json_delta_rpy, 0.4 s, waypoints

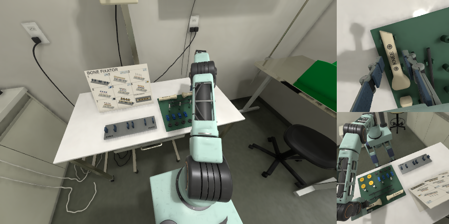R 658 -271 822, -1 0 -100, -100 1 1, 44. Base. Camera -5 115 1422, 62 -16 -76, -26 -97 0

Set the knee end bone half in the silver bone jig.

{"arm": {"position": {"x": -0.1, "y": 0.3, "z": -16.0}, "rotation": {"roll": 0.0, "pitch": -0.1, "yaw": 0.0}}}
